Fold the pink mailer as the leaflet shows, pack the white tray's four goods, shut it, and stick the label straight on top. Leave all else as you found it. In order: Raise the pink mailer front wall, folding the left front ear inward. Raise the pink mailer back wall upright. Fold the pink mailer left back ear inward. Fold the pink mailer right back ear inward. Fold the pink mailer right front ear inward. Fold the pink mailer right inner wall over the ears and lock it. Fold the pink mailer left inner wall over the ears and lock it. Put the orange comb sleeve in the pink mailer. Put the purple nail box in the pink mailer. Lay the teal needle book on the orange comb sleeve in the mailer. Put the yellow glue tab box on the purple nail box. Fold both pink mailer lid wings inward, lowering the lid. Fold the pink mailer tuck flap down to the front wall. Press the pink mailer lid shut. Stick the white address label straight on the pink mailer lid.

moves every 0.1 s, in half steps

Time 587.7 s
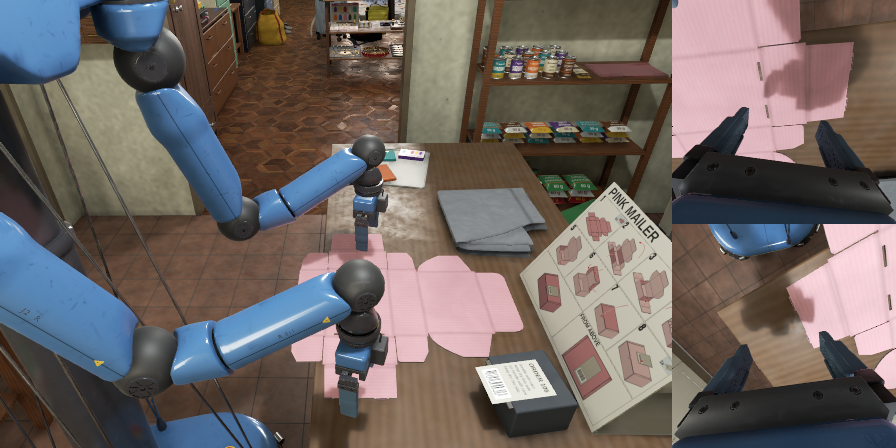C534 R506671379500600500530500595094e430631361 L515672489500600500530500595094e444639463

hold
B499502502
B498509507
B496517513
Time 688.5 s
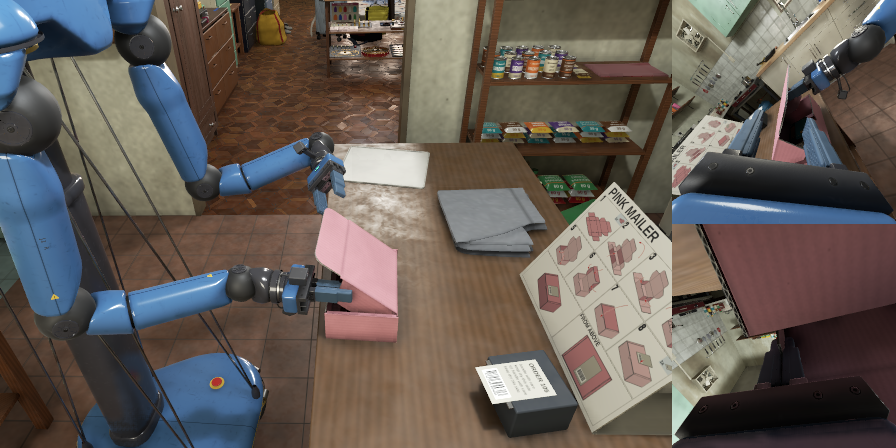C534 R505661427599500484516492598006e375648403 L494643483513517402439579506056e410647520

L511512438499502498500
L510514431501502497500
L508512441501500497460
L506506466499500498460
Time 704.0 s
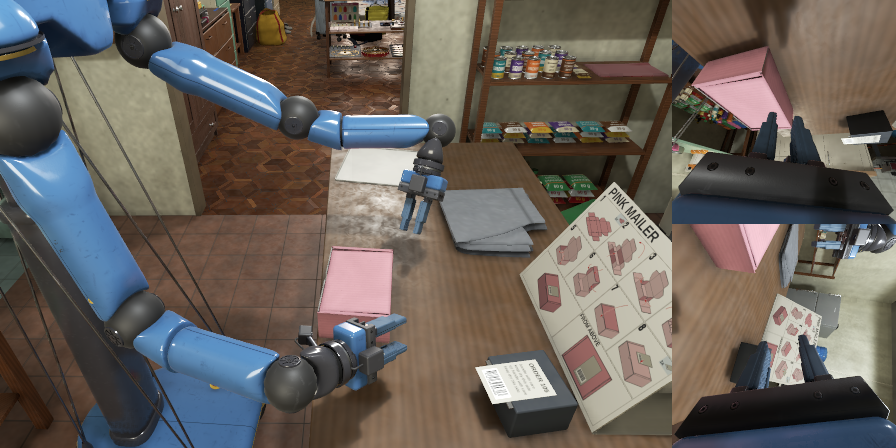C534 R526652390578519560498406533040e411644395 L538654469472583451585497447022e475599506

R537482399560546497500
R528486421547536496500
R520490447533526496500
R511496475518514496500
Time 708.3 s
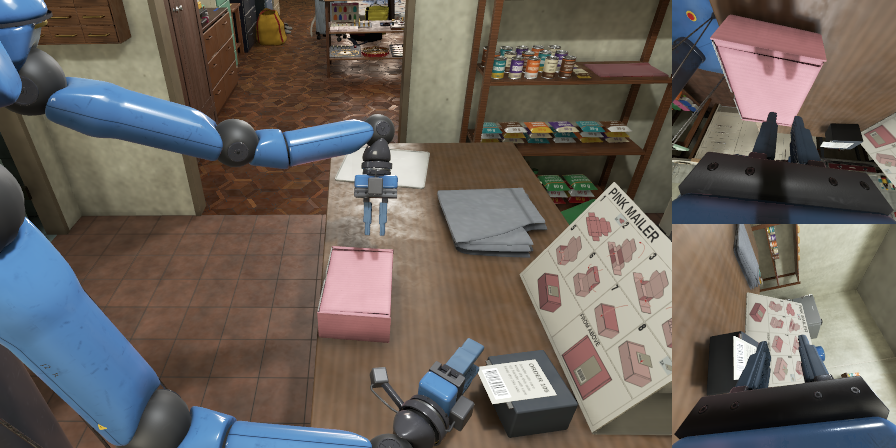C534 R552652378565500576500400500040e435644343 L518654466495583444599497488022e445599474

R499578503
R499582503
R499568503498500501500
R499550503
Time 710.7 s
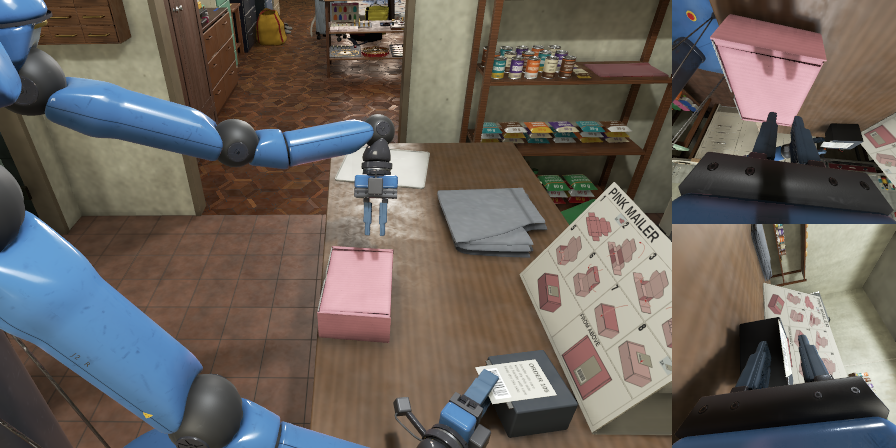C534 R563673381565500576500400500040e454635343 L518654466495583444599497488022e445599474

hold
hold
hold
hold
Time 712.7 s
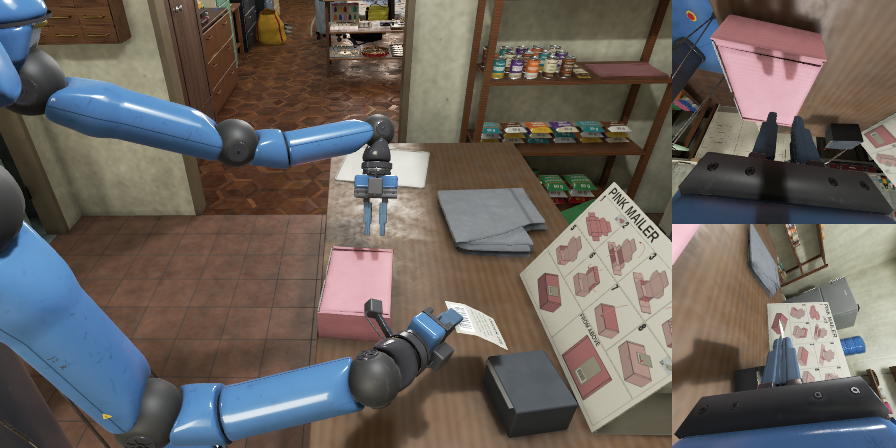C534 R549649398566522572530405502000e431645349 L518654466495583444599497488022e445599474

R440492580502508504500
R437494579499508503500
R434496577499508503500
R430496574502506504500
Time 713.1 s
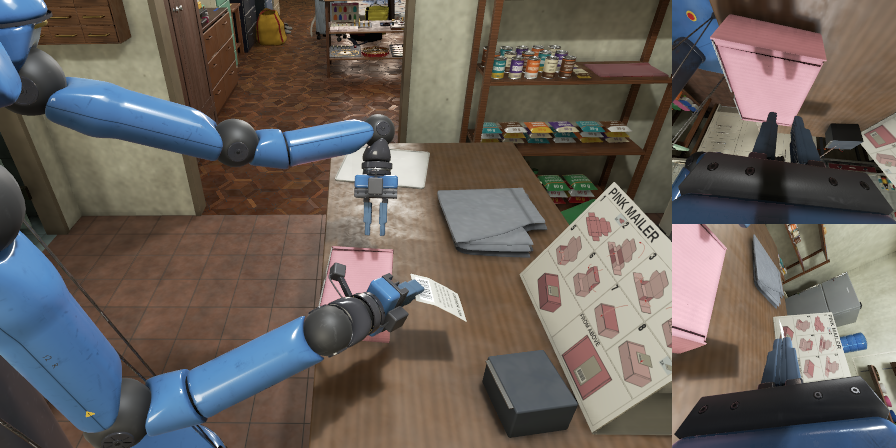C534 R533648418570525567533406500000e419648351 L518654466495583444599497488022e445599474

R428498573502506504500
R427502571500508504500
R426502569500508504500
R425502567502508504500
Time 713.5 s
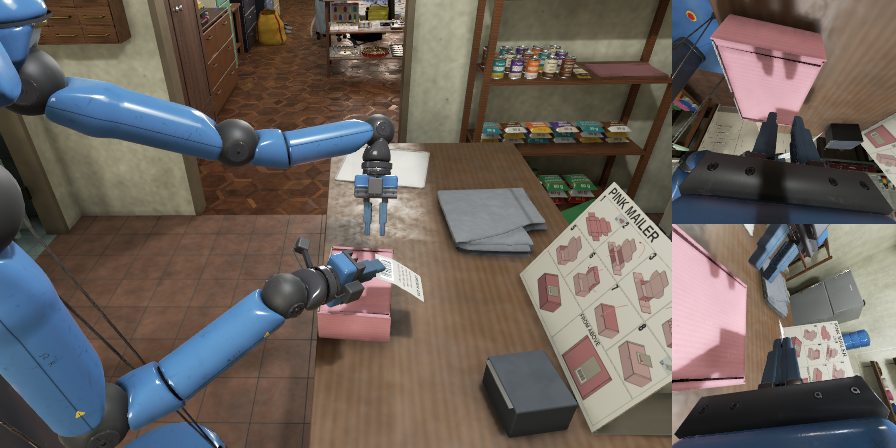C534 R516648434573527563536407498000e411649350 L518654466495583444599497488022e445599474

R424502566502508504500
R428502564499508503500
R441502554499506503500
R456500538501504502500
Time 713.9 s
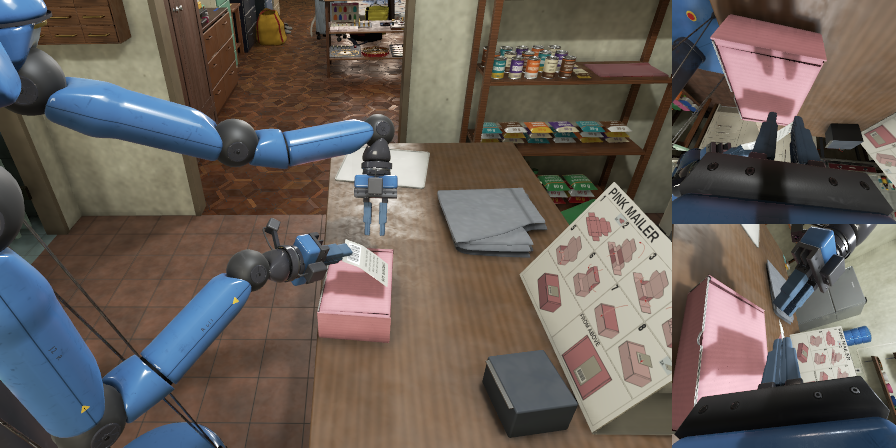C534 R502649446576528559537407496000e409649350 L518654466495583444599497488022e445599474

R478500519501502502500
R494500505
R500500500
hold
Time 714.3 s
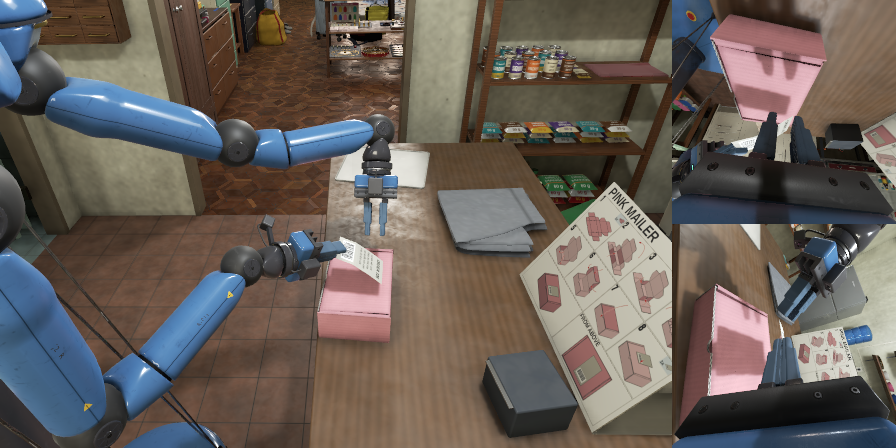C534 R500649448576528558538408495000e409649351 L518654466495583444599497488022e445599474

R500504500
R503522501501500497500
R503542501499500494500
R502544499
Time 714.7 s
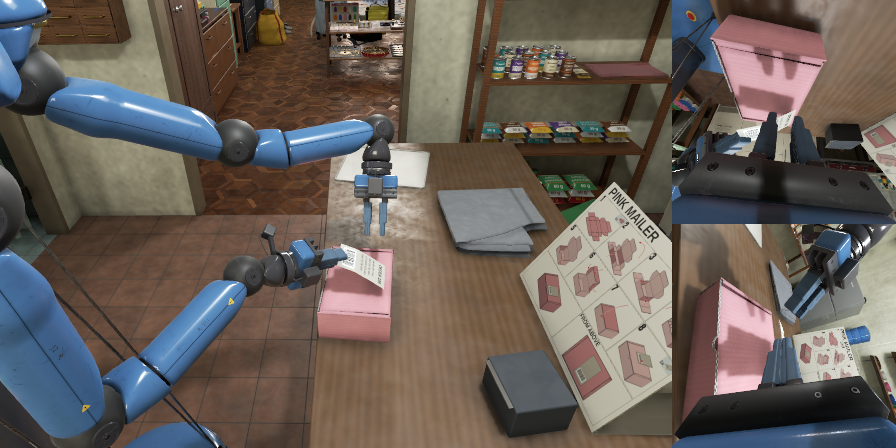C534 R500655448577527558536407496000e408649350 L518654466495583444599497488022e445599474

R499536498 L499502494
R494532501501500497500 L496514471
R487532501500500496500 L490528445
R487530501 L486538427
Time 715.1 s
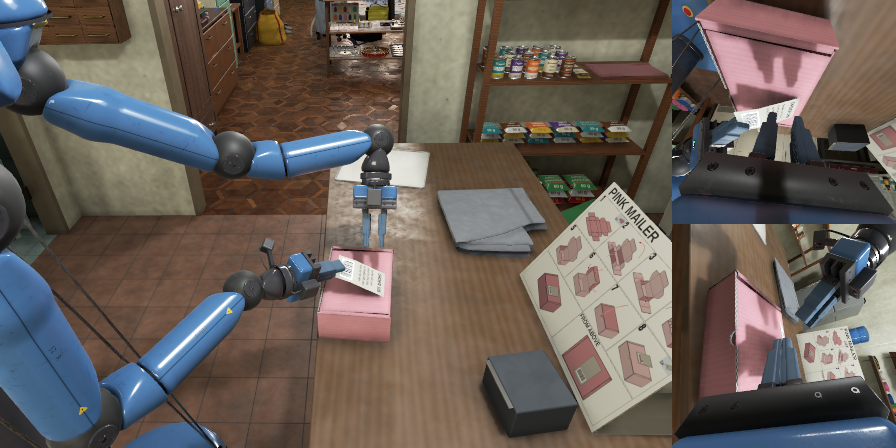C534 R499662448577525558534406495000e407649349 L517658458495583444599497488022e443604470

R487530501 L487540420
R489532501 L489538433
R491528500 L492532453
R494518501 L497528475500500500500
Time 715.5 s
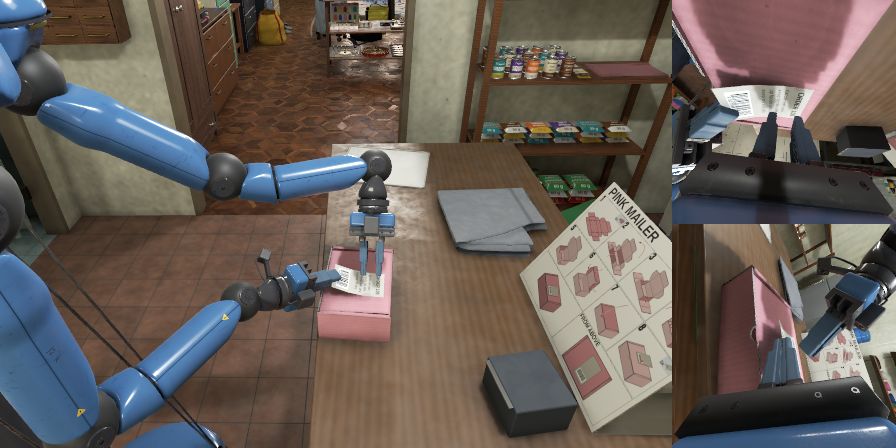C534 R497669448577525558534406495000e407649348 L515666445495583444599497488022e440613463

L499526489
L499526498
L500524500
L500514500
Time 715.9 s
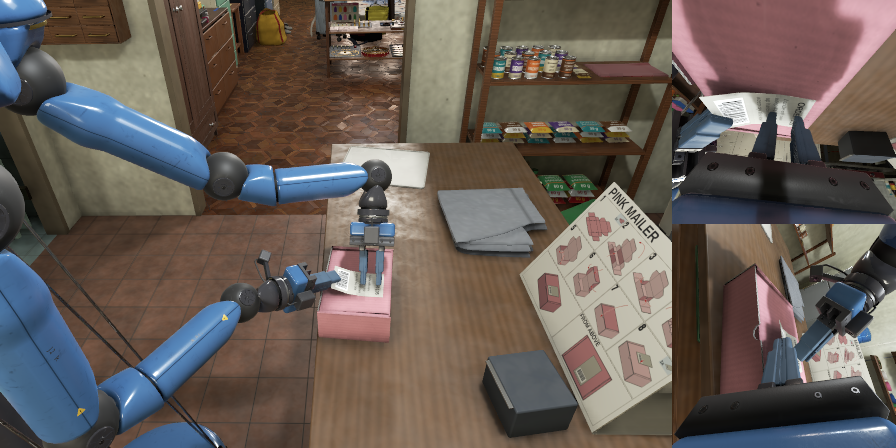C534 R497669448578525558534406495000e407649348 L515671444495583444599497487022e440612462

R500496500499498498514
R503492501
R504486500500500500500
hold
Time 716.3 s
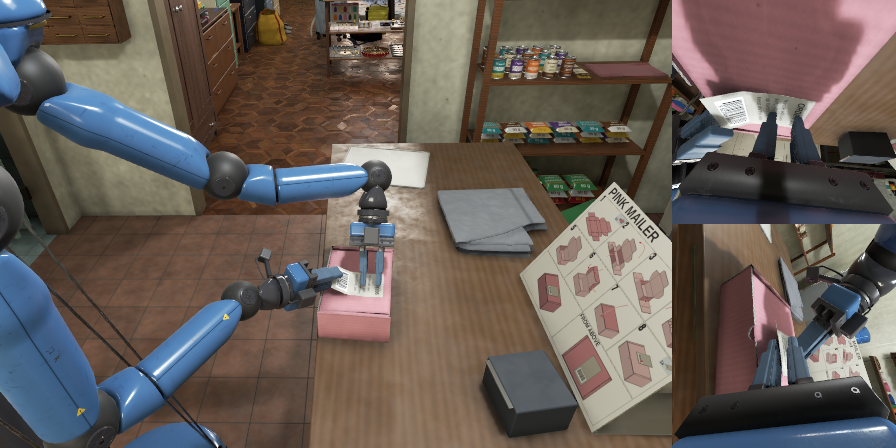C534 R497667448577525558533406496014e407649348 L515671444495583444599498488023e440612462

hold
hold
R496498500
R479498503
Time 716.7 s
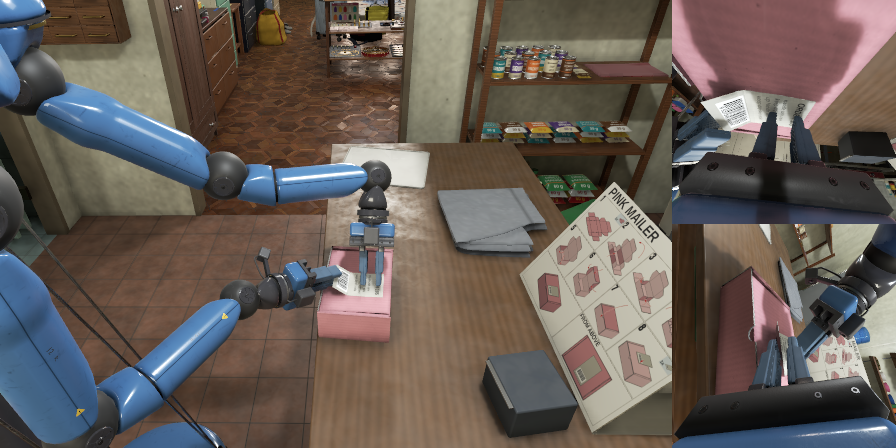C534 R496667449577525558533406496014e407649348 L515671444495583444599497488022e440612462

R462498504
R458492495
R463484482 L498504501
R471470461 L492490502
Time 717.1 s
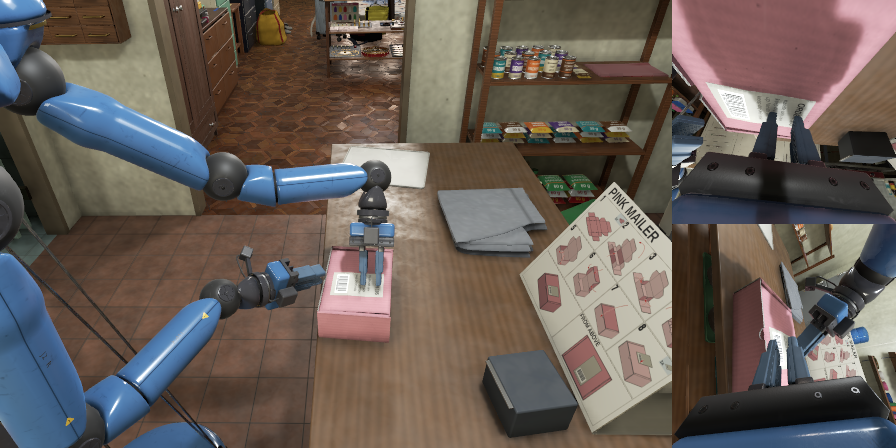C534 R487664446577525558533406496014e404649343 L515671444495583444599497488022e440612462

R479458444 L478476504
R484460446 L457478507
R487468458 L437492507
R492482477 L439504506
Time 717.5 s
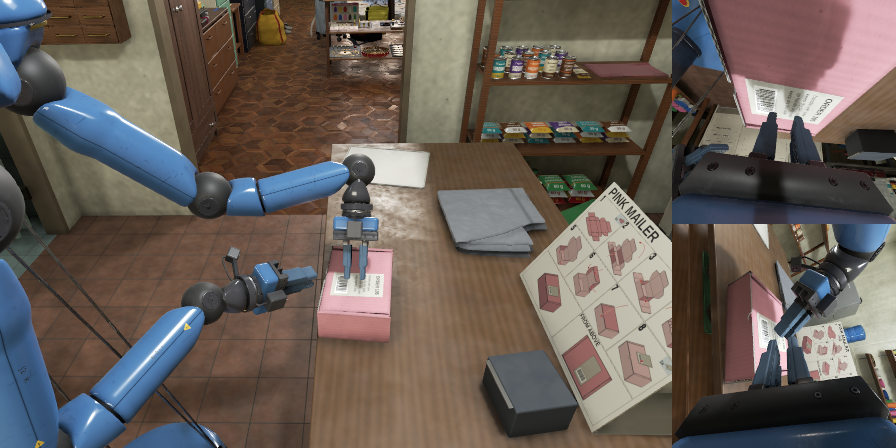C534 R484657436577525558534406496014e398647333 L506668445496583444599497488022e431623461

L454510506
L478520506
R503500501 L495526503
L500518500
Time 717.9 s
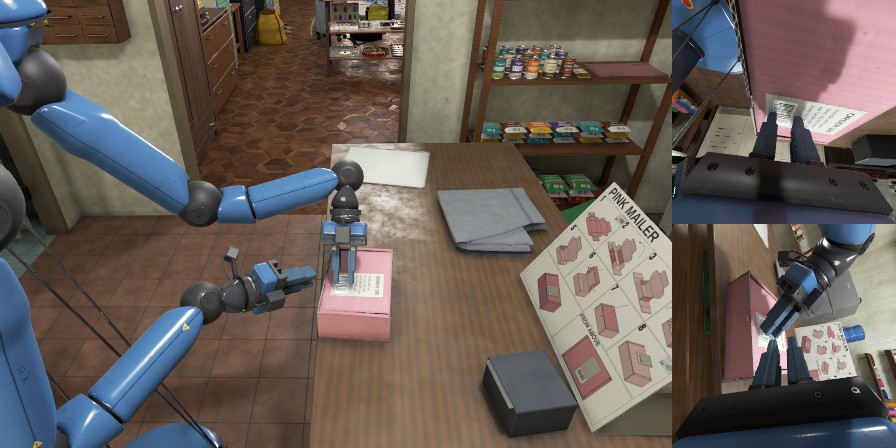C534 R484656435577525558533406496014e397647332 L500672446495583444599497488022e425628461

hold
hold
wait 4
R503502501
hold
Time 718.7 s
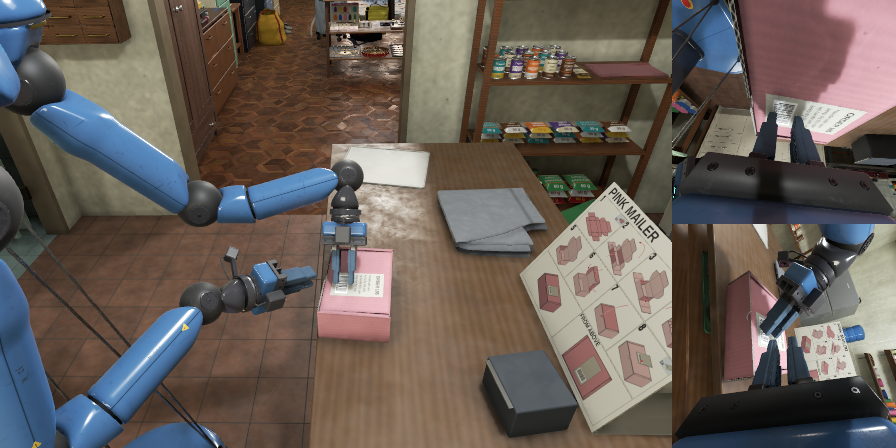C534 R484656435577525558533406496014e397647332 L500672446496583444599497488022e425628461

hold
hold
R498484477500500500540 L501472502499500494500
R494466454500500500540 L503438512500500485540
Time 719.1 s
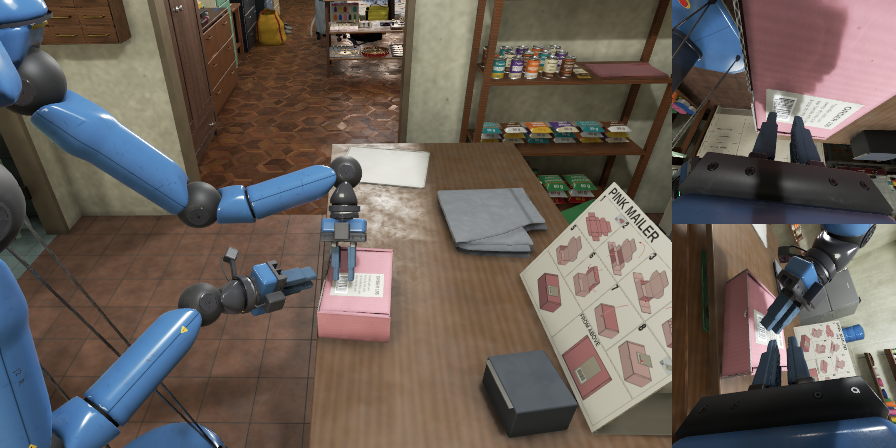C534 R484655433577525558533406496014e396647331 L500669446497583444599495488022e424628461

R490456441500500500540 L507426543498500477540
R490452436500500500540 L505434577496500471540
R493460446500500500540 L504446599496500471540
R494472463500500500540 L506456605495500474540
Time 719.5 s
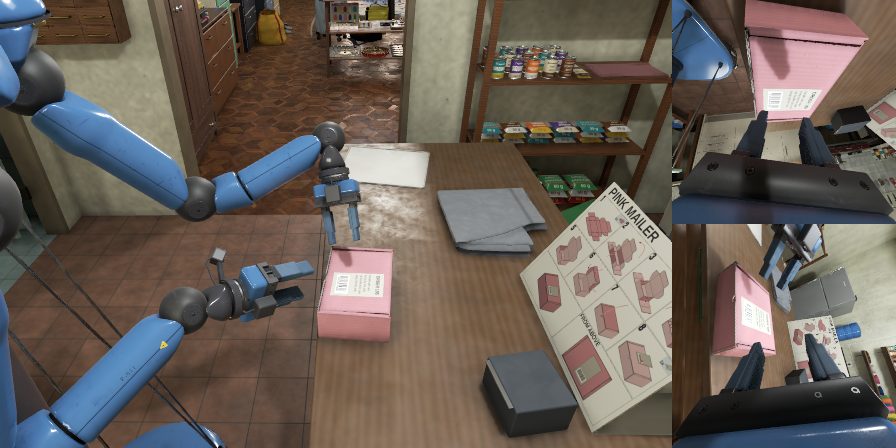C534 R482645419577525559534406496064e388644324 L501654464516580442595473488052e421629468

R499486483499502498537 L508466589497500479540
R502496495 L505476564500500485535
R502500499502500499500 L503488531498500492500
L502496508
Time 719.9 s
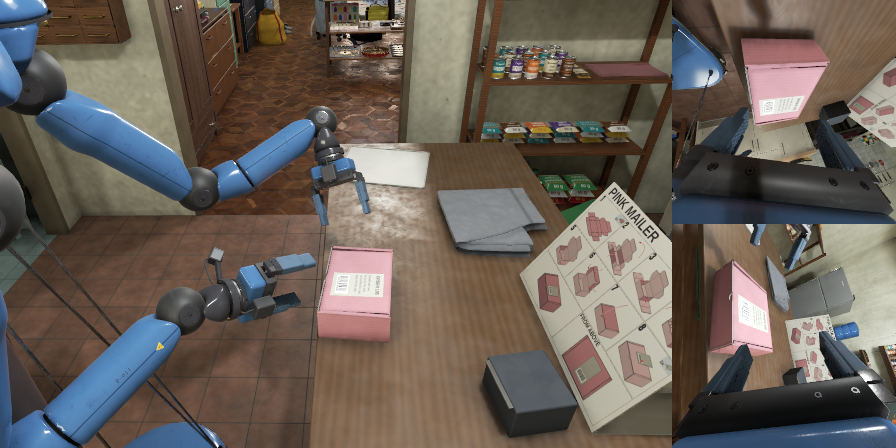C534 R482644418577524558533406496094e386643323 L502649476523577441592463489094e421627475

R499500498
hold
hold
hold
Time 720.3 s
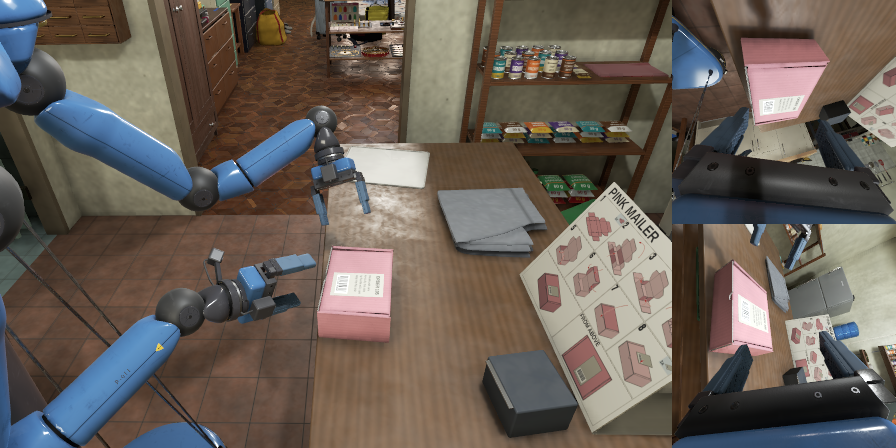C534 R482644418577524558533406496094e386643323 L502649476523577441592463489094e421627475

hold
hold
hold
hold
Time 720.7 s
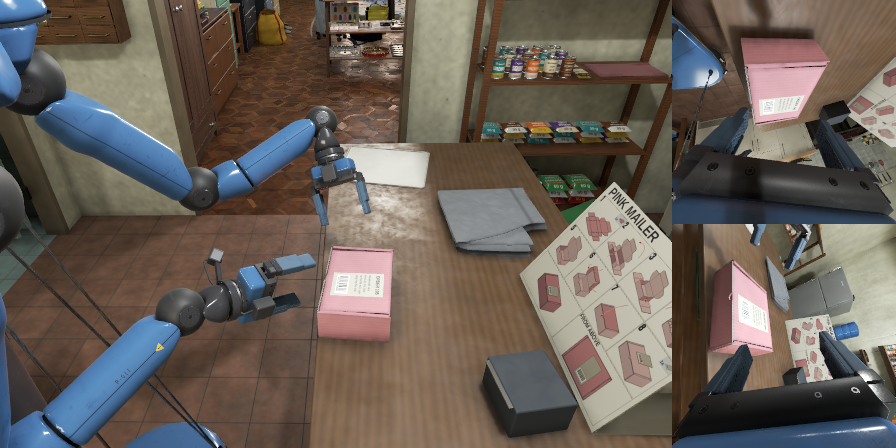C534 R482644418577524558533406496094e386643323 L502649476523577441592463489094e421627475

hold
hold
hold
hold
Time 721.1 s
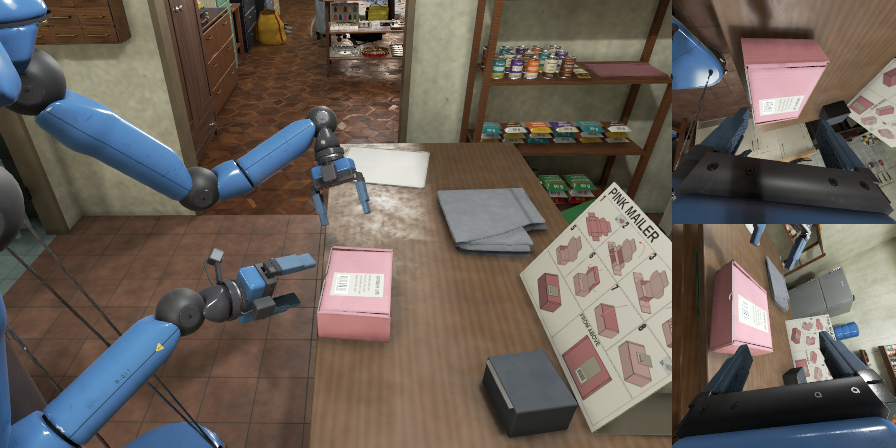C534 R482644418577524558533406496094e386643323 L502649476523577441592463489094e421627475

done
